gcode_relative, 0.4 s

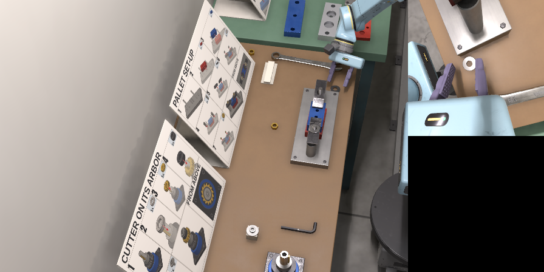R 433 -31 37, 18 70 -69, 97 -25 0, 40. Base. Camera 419 1350 1617, 19 -56 -81, -97 -22 -7

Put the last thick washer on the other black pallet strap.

G91 G1 X1.1 Y6.1 Z-18.5 A0.2 B-0.2 C-0.2 S40.4
